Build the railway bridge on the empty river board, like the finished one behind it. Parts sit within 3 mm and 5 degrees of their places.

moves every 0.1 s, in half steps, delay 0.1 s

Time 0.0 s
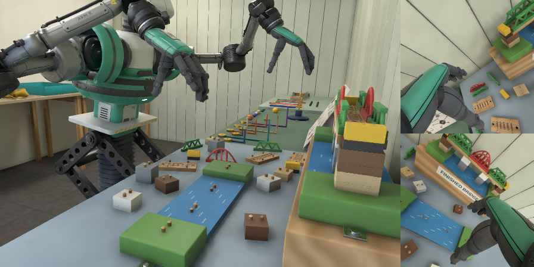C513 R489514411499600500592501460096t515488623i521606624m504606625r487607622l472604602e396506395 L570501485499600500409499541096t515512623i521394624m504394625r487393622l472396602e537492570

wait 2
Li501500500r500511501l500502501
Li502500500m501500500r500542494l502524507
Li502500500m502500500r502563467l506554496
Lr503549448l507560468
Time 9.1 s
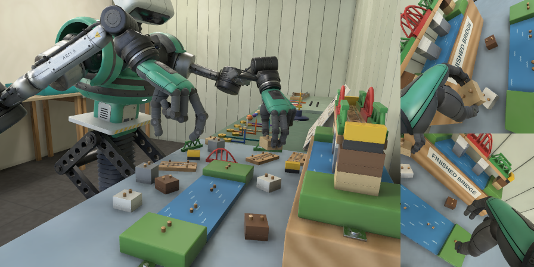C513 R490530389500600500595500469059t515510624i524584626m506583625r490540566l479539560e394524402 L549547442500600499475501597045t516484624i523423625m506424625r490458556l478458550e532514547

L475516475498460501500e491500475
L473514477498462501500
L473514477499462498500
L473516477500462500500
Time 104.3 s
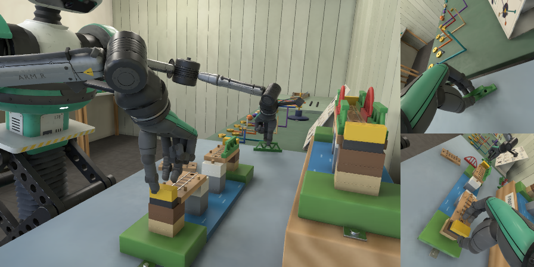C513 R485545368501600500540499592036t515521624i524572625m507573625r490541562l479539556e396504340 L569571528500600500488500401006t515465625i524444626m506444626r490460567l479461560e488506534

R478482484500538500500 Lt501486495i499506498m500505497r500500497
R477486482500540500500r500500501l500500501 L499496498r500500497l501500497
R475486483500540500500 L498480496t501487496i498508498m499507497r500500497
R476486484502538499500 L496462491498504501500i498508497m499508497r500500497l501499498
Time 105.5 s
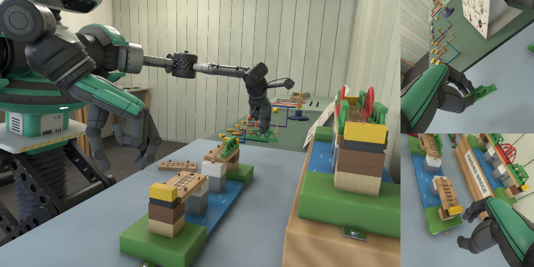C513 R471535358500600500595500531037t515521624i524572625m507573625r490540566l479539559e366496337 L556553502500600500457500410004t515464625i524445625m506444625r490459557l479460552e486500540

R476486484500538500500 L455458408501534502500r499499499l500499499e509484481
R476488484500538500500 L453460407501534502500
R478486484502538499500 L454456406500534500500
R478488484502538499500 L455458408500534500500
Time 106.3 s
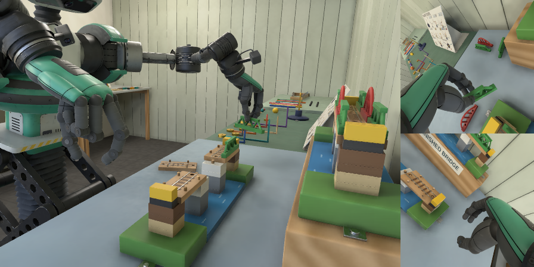C513 R462530352501600500598499480037t515521624i524572625m507573625r490540566l479539559e355492339 L537535463500600500418500442004t515464625i524444626m506444625r490458556l478459551e491494529

R500500500498500501500 L450482402500536500500e509492446
L450490402500536500500e506494445
L450496402500536500500e505496441
L452498401500536500500e502496440
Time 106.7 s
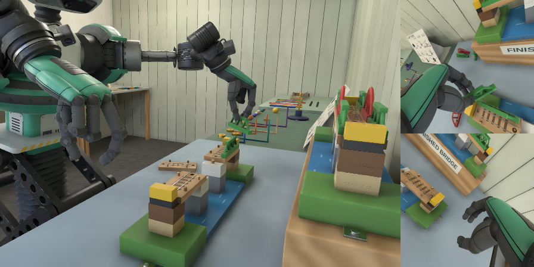C513 R462530352501600499598499478037t515521624i524572625m507573625r490540566l479539559e355492339 L527531442500600501406500466004t515464625i524444626m506444625r490458556l478459551e493492517

L450502402500538500500e499500439
L452502401498538501500e496500441
L450506402498536501500e492502438
L451512404500536500500e490502437
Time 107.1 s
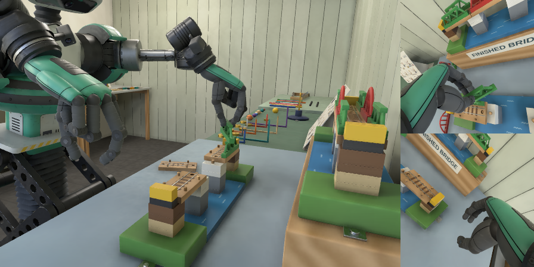C513 R462530352500600499598499478037t515521624i524572625m507573625r490540566l479539559e355492339 L516531421500600501400500493004t515464625i524444626m506444625r490458556l478459551e493491503

L451518404499536498500e487506436
L454522405499536498500e484510439
R500498500 L454528406498536501500e482512438
L456530410498532501500e479512442
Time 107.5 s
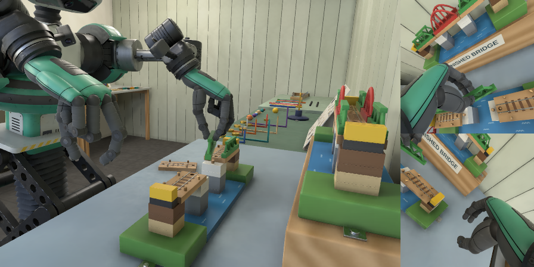C513 R462530352500600499598499478037t515521624i524572625m507573625r490540566l479539559e355492339 L506535400500600501402500519004t515464625i524444626m506444625r490458556l478459551e490492489

L464526428499526498500
L474518450499520498500
L487508475
hold
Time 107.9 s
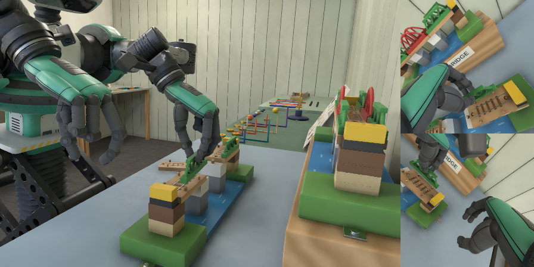C513 R462530352500600499598499478037t515521624i524572625m507573625r490540566l479539559e355492339 L498540384500600501408500538004t515464625i524444626m506444625r490458556l478459551e486495478

L501500502498500501500
L501500502
L501500502
L501506502496500500500
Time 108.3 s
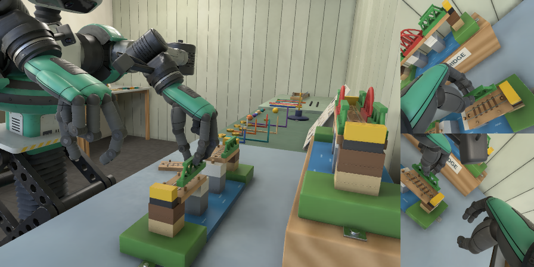C513 R462530352500600499598499479037t515521624i524572625m507573625r490540566l479539559e355492339 L498541384500600500408500540004t515464625i524444626m506444625r490458556l478459551e485495478

L501512502494502501500
L501514502
L500510500
L498510501
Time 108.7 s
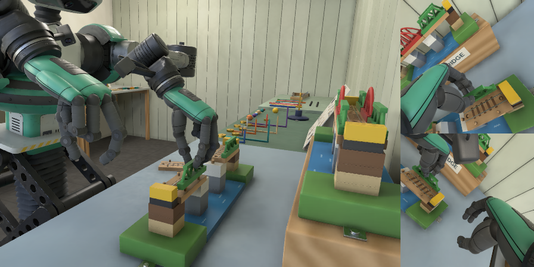C513 R462530352500600499598499478037t515521624i524572625m507573625r490540566l479539559e355492339 L498543384500600498408501540004t515464625i524444626m506444625r490458556l478459551e486497480

L498510501
L500510500
L501508502
hold
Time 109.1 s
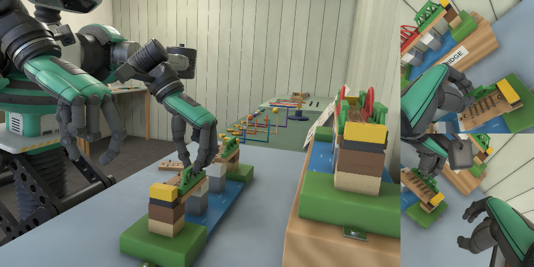C513 R462530352500600499598499478037t515521624i524572625m507573625r490540566l479539559e355492339 L498545384500600498408501540004t515464625i524444626m506444625r490458556l478459551e486498480

L500502500
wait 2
Lt502490497i499505498m500504498r500499500
L500500500t501496499i500502499m500502499
Lt500501500i500499500m500499500r500501500
Lt500501500i500499500m500499500r500501500
Lt500502500i500498500m500498500
L498500501t500502500i500497500m500498500
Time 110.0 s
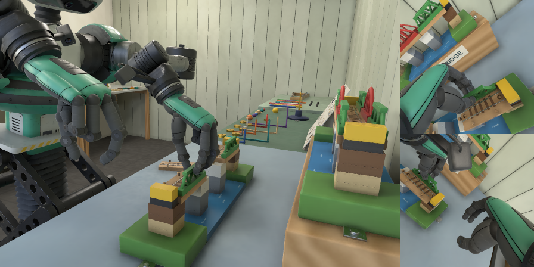C513 R462530352500600499598499479037t515521624i524572625m507573625r490540566l479539559e355492339 L498545384500600498408501540008t515466625i524443626m506443625r490458556l478459551e486498480

L498498501t500505500i500494500m500495500r500500501l500501501
R500500504t500497500i500504500m500503500 L499494503t500508500i500491500m500491500r500502503l501502503
R504506524500490500500t500491500i500509500m500509500 L501474506498502501500r500501506l501502505
R508516549500480500500t500486500i500514500m500513500 L505456515500506500500r500501504
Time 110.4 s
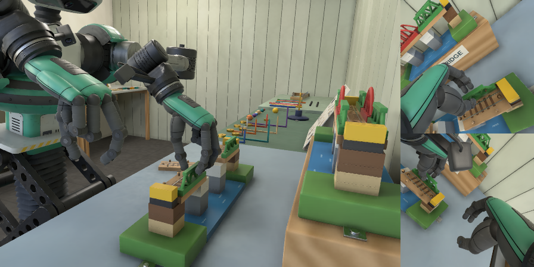C513 R462530352501600499598499479040t515519624i524575625m507575625r490540566l479539559e355492339 L498545384499600498409501540022t515472625i524435626m506435625r490460558l478460553e486498480

R512524573500470500500t500485500i500514500m500514500 L514456542500518500500e522476554
R518526590500464500500 L522470569500530500500r500499504l500500502
R518528597500462500500 L526482585500534500500
R519530599500462500500 L527496586503536501500l500500502
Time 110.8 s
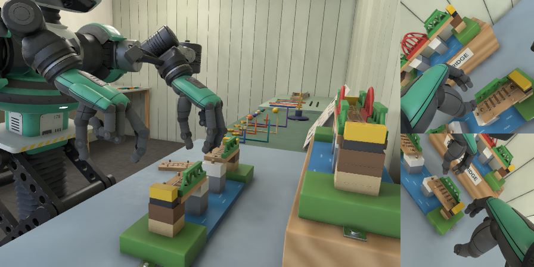C513 R465536369500600500600500502071t514504624i524590625m507590625r490540566l479539559e360494338 L501537394500600497416502554027t515474625i524433626m506433625r490459563l478461557e490494491

R518530595500462500500e554514494 L526500585503538501500r500500502
R518530595500462500500 L528502584503538501500t500499500r500501501l501500502
R518528595500462500500 L527502586503536501500r500501501
R518530595501462502500 L527502586503536501500
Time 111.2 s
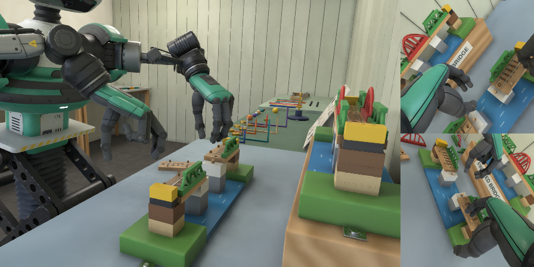C513 R469542389500600499595500530073t514503624i524590625m507590625r490540566l479539559e372498336 L507537412499600498434501575026t515474625i524433626m506433625r490459566l479461559e493496514

R518530595502462499500 L527500586501536502500
R518530595502462499500e575522513 L527502586501538502500e477498587
R518530595500462500500 L526502585502538499500
R518528595500460500500 L528500584502536499500
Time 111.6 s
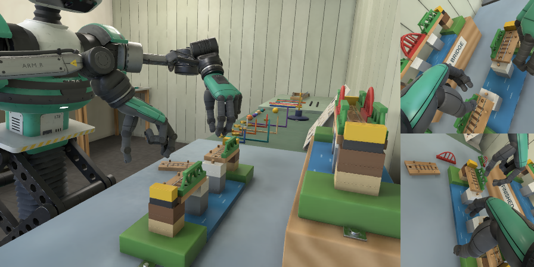C513 R472549409500600500583500556073t514503624i524590625m507590625r490540566l479539559e388503338 L512537431499600499456501590026t515473625i524433626m506433625r490460566l479461560e489497534

R518528595502460499500 L529500586502536499500
R518528595502462499500 L527502586502538499500
R518530595500462500500 L527504586502538499500
R518530595499462498500e578518549 L526506585501538502500
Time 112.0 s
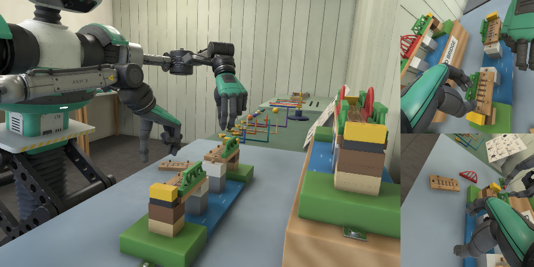C513 R476555430500600500564500577073t514503624i524590625m507590625r490540566l479539559e405509345 L518537449500600499482501598026t515473625i524433626m506433625r490460566l479461560e483498547

R518528595501462497500 L526512585503538501500
R518528595502462499500 L526520585502538499500
R518530595500462500500 L524540584502536499500e485504520
R518530595500462500500 L522560580502534499500e489506514
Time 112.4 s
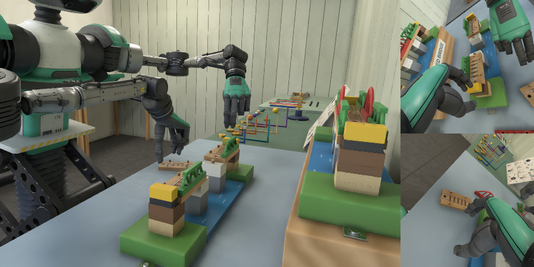C513 R480561450500600500539500592073t514503624i524590625m507590625r490540566l479539559e422514357 L523540467500600500509500600026t515473625i524433626m506433625r490460566l479461560e478499554

R517528593502464499500 L521574574502532499500
R515528589502464499500 L520576565500528500500
R512522573501470497500 L515562548500522500500
R509514551501480497500 L510542533502516499500
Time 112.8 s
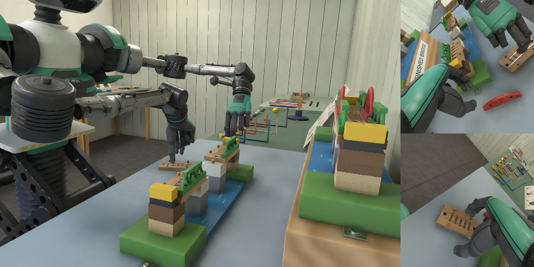C513 R484568470499600500513500599073t514503624i524590625m507590625r490540566l479539559e434518375 L528555482500600499530501595026t515473625i524433626m506433625r490460566l479461560e476502557

R504506524500490500500 L503520516
L500506504
hold
hold
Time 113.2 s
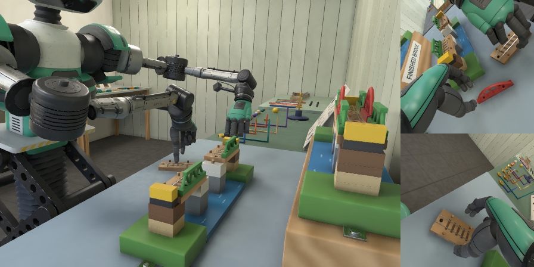C513 R485569474499600500506500600073t514503624i524590625m507590625r490540566l479539559e438519382 L529559485500600500535500594026t515473625i524433626m506433625r490460566l479461560e476503556

R500518500t501504500i500496500m500497500
R500534500i500497500m500498500
R498538501t501509500i500495500m500496499r500500498l500501499
R500530500t500504500i500496500m500496500r499500500l500500501
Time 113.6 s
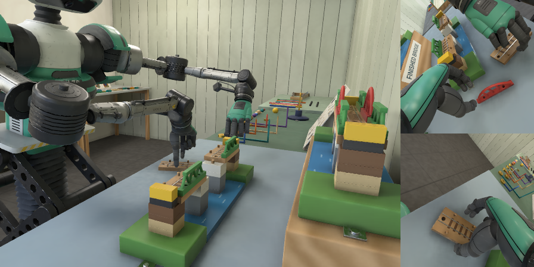C513 R485574474499600500506500600067t515506624i524587625m507588625r490540566l479539559e437521383 L529559485500600500535500594026t515473625i524433626m506433625r490460566l479461560e476503556

R500518500t500505500i500494500m500495500r500500501l500500501
R500506500t499504500i500494500m500495500r500500501
Ri500495500m500495500
Rt500499500i500500501m500495500
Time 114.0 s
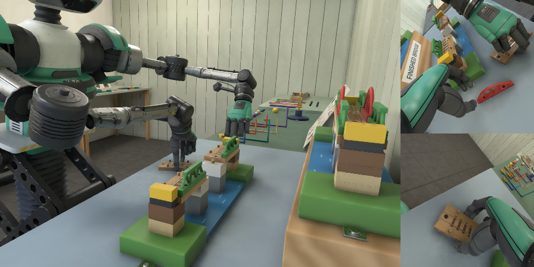C513 R485577474500600500506500600056t515511624i524582625m507582625r490540566l478539560e436523383 L529559485500600500535500594026t515473625i524433626m506433625r490460566l479461560e476503556

Rt500502500i500499500m500499500
Rt501508500i500497500m500499500r500500498l501500499
Rt501514499i500494499m500497499r500500497l501500497
Rt501514499m500495499r500500497
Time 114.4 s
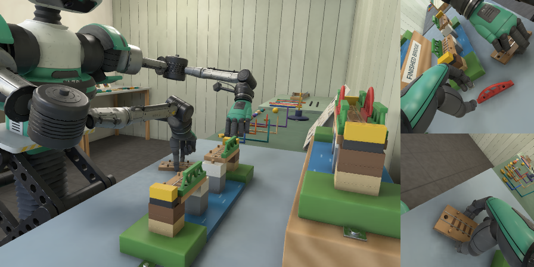C513 R485577474500600500506500600055t515512624i524581625m507582625r490540565l479539559e436523383 L529559485500600500535500594026t515473625i524433626m506433625r490460566l479461560e476503556

Rt501514499i499492500m500493499r500500497l501500497
R500496500r500500497
R499482498499502498500r500500497l501500498e503484492
R500462496499504498500i499492499r500500497l500500498
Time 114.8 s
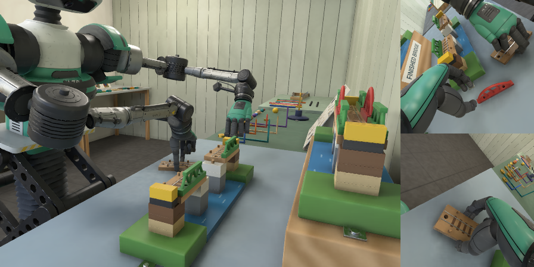C513 R485576474500600500506500600054t515512625i524581626m507581625r490540561l479539556e437523383 L529559485500600500535500594026t515473625i524433626m506433625r490460566l479461560e476503556

R505448482500514500500
R509444470501526502500r500501497l500500498
R512446462500534500500
R513448459500536500500
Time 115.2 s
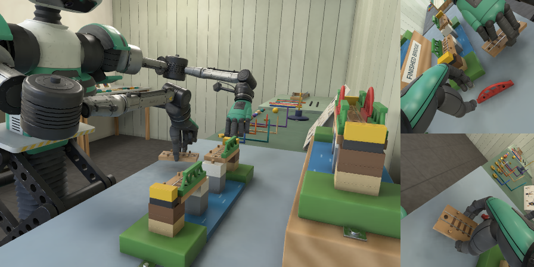C513 R486566470500600500520500598053t515512625i524580626m507581625r491540558l479539553e436518378 L529559485500600500535500594026t515473625i524433626m506433625r490460566l479461560e476503556

R513448459500536500500i500493499r499501499l500501499
R513450459500536500500
R513450459500536500500e487468466
R513452459500538500500t500514498m499494499r500501499l500501499e488468468
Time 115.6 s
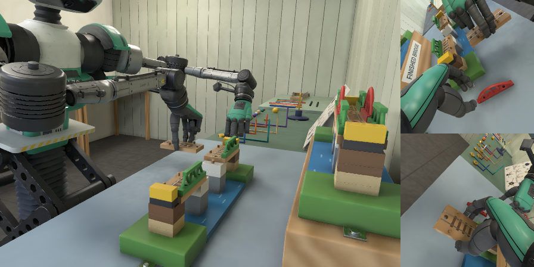C513 R489555461500600500545500589054t515512625i524580625m507581625r490541557l479540552e433512370 L529559485500600500535500594026t515473625i524433626m506433625r490460566l479461560e476503556

R513456459500538500500e488472473
R513460459501536502500
R515462459500536500500
R513468459500538500500
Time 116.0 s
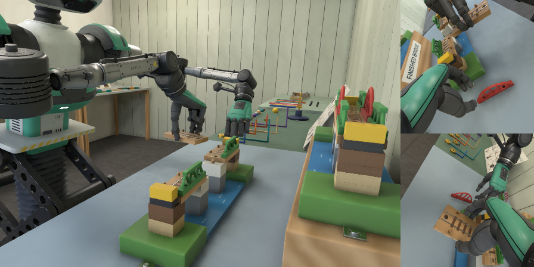C513 R492546452500600500568500573053t515512624i524580625m506581625r490542556l478541551e431506364 L529559485500600500535500594026t515473625i524433626m506433625r490460566l479461560e476503556

R513474459500538500500
R513480459500536500500
R513480459500536500500
R513480459500536500500
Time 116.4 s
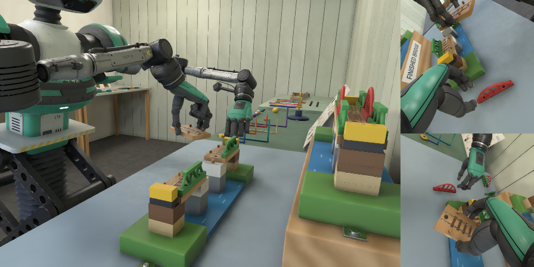C513 R495541444500600500585500552053t515512624i524580625m506581625r490542556l478541551e428503360 L529559485500600500535500594026t515473625i524433626m506433625r490460566l479461560e476503556

R513482459500538500500
R512482458500538500500e494482492
R513482459500536500500
R513482459498536501500
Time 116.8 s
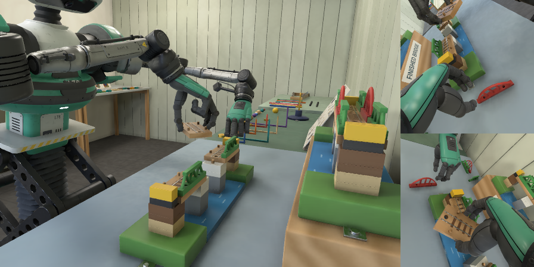C513 R498537435501600501596499526053t515512624i524580625m506581625r490542556l478541551e426501358 L529559485500600500535500594026t515473625i524433626m506433625r490460566l479461560e476503556

R513486459498536501500
R513490459500536500500
R513496459500538500500
R515502459500538500500
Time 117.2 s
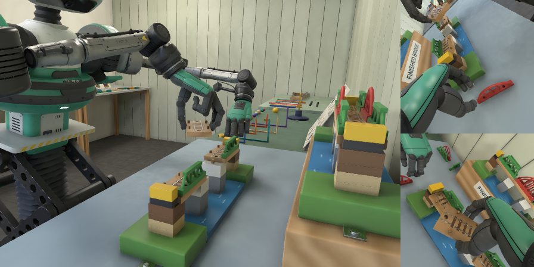C513 R500535426500600501600500500053t515512624i524580625m506581625r490542556l478541551e426499357 L529559485500600500535500594026t515473625i524433626m506433625r490460566l479461560e476503556

R515510459500536500500
R513516459500536500500e500498500
R512522462500536500500
R511528465498532501500
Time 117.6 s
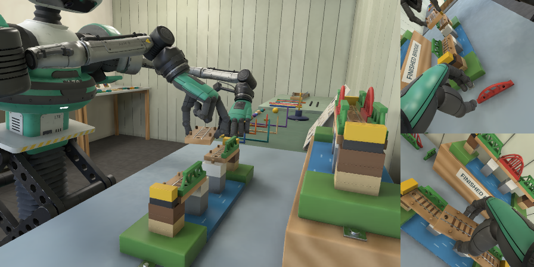C513 R503537417501600501596500472053t515512624i524580625m506581625r490542556l478541551e426499357 L529559485500600500535500594026t515473625i524433626m506433625r490460566l479461560e476503556

R507538477498522501500t502514499m500494499r500501500l500501500
R505544487500512500500
R502542495
R499536498
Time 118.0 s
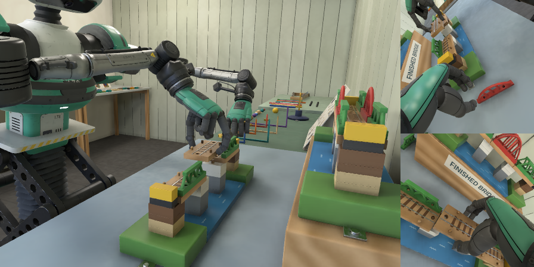C513 R505546413500600500591500459054t515512624i524580625m506581625r490543556l478542551e426502358 L529560485500600500535500594026t515473625i524433626m506433625r490460566l479461560e476503556

R498522501
hold
R500500500
hold
R500500500500502500500
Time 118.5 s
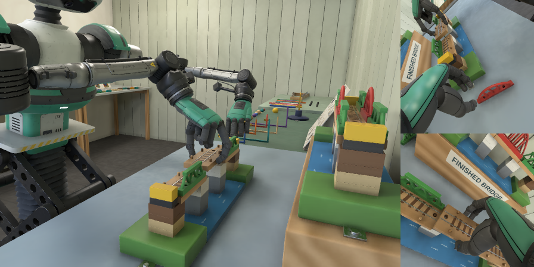C513 R505550413500600500591500459054t515512624i524580625m506581625r490543556l478542551e425504358 L529559485500600500535500594026t515473625i524433626m506433625r490460566l479461560e476503556

R497502499497502499500
R497506497496502500500
R497510499
R500514500
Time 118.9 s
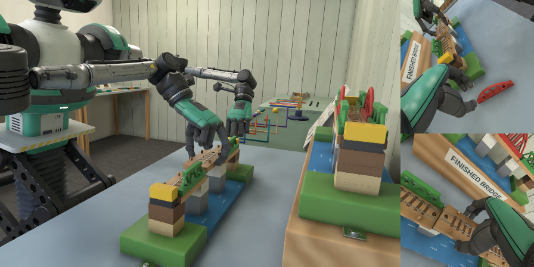C513 R505551412501600498591499458054t515512624i524580625m506581625r490543556l478542551e426505358 L529559485500600500535500594026t515473625i524433626m506433625r490460566l479461560e476503556

R500512500
R500510500
R500510500
R500510500
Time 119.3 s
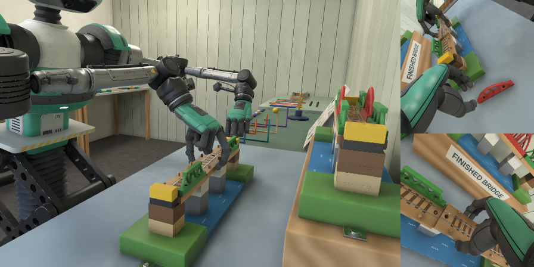C513 R505554412500600498591499458054t515512624i524580625m506581625r490543556l478542551e426506358 L529559485500600500535500594026t515473625i524433626m506433625r490460566l479461560e476503556

hold
hold
hold
Rt500507500i499496500m500497500 L498522501498502501500
Rt499500500i500499500m500499500 L497544499t500496500i500504500m500503500
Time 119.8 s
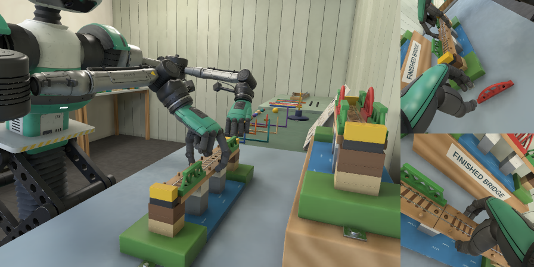C513 R505555412500600498591499458054t515512624i524580625m506581625r490543556l478542551e426506358 L529559485500600500535500594026t515473625i524433626m506433625r490460566l479461560e476503556

R498498501t500499500i500501500m500501500 L499556498t500496499i499502499m500502499
Rt500499500i500502500m500502500 L500558500t500491498i499504499m500504499r500500498l500500498
Rt500498500i500503500m500503500 L500552500t500499500i500501500m500501500r500500499l500500499
Rt500497500i500503500m500503500 L500538500t500496499i500503500m500502500r500500499
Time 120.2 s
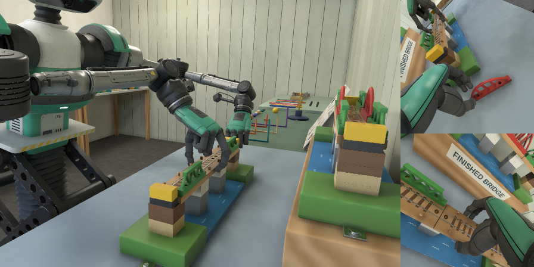C513 R505554412500600498591499458057t515510625i524582625m506582625r490543556l478542551e425506358 L529570485500600499536501593018t515468624i523436625m506435625r490460566l479461559e476507555

Rt500493500i500508500m500508500r500499502l501498502 L498522501t500502501i500500501m500501501r500500501l500500501
R498496501r500498506l500499503e502490499 L498508501t500498500i500504500m500504500
R497476499r500499505l501498505 Lt500498501i500504500m500505500
R496456495500498500500t500503500i500497500m500496500r500499507l501499507 Lt500496500i500506500m500505500
